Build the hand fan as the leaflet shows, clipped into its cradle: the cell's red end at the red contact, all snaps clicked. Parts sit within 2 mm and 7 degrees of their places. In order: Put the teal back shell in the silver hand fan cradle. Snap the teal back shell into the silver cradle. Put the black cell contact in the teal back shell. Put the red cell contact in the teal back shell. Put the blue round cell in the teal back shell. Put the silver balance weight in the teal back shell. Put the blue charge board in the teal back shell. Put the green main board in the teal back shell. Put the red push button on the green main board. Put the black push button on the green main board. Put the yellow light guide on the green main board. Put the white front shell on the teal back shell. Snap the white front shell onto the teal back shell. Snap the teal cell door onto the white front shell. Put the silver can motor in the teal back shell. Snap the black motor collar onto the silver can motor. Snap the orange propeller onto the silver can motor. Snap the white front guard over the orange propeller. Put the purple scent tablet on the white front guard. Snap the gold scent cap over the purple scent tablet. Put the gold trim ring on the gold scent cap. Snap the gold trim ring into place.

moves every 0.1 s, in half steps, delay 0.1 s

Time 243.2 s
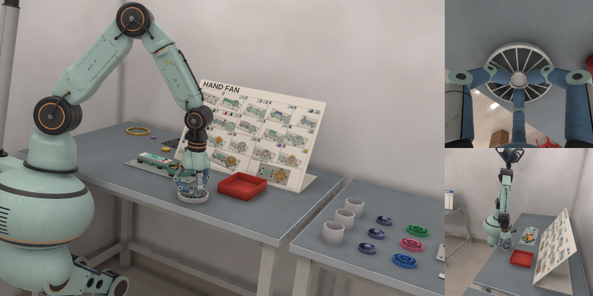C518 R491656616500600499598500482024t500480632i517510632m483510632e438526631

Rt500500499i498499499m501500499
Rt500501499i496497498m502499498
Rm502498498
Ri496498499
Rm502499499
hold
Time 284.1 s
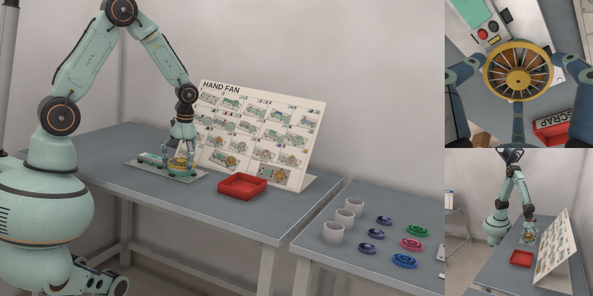C518 R478648667500600501600500500101t500441647i551528646m449528646e421520649

hold
Rt500502500i497498500m503498500
Rt500499500i500500501m500500501
Rt500498500i502501500m498501500
Rt500497500i503502500m497502500
hold
Rt500499500
Ri501501500m500501500
Ri500501500
R500498500
R500496500
R500490500
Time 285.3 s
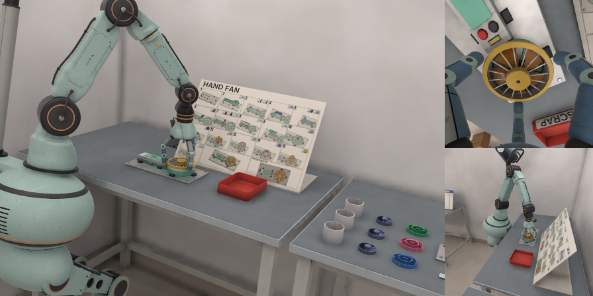C518 R478647667500600501600500500108t500438647i554530646m446530646e421520649

R501484498
R501486498t500505500i495498500m505498500
R500492500498500499500
Ri495498500m505498500
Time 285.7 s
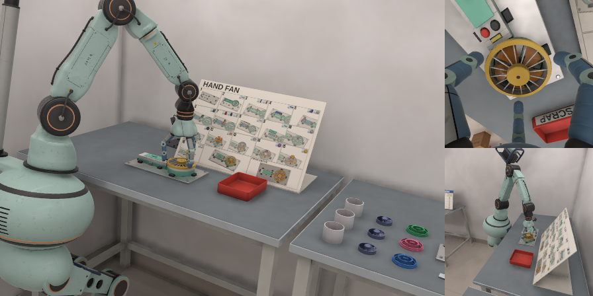C518 R478645667500600501600500500107t500438647i553530646m446530646e420519648

Rt500502500i495498500m505497500
R498500499t500502500
Rt500498500i499499500m501499500
Rt500509500i486492499m514492499
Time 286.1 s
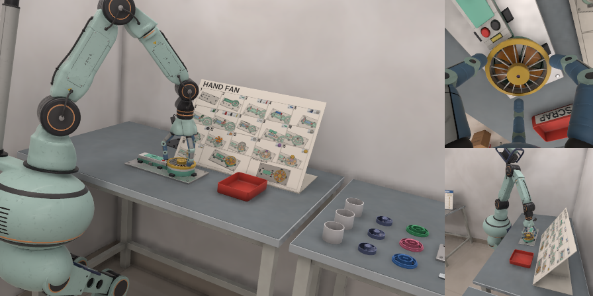C518 R478644667501600500600499500095t500443647i547528646m453527646e419519648

Rt500503500i498498500m502499500
Rt500505500
Rt500501500
hold
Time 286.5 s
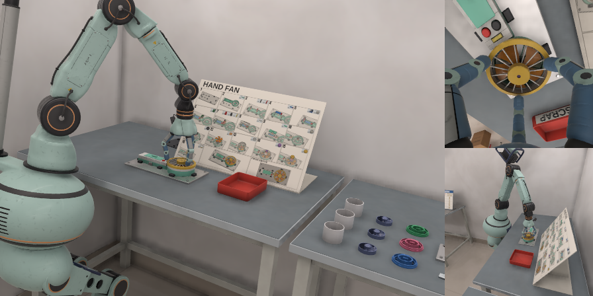C518 R478644667501600500600499500084t500447647i542524646m458524646e419519648

hold
hold
R500502500
R500506500499500502500
R500510500
